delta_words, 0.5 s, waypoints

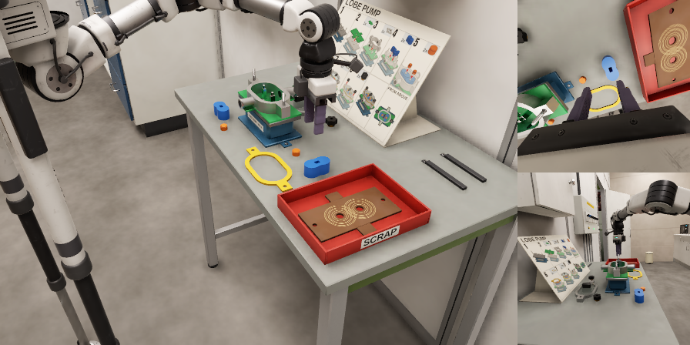R 109 508 891, 0 100 0, 29 0 -96, 46. Camera 633, -2 58 81, 100 3 0

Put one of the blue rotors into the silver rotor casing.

R right 8 down 40 near 16 ccw 9
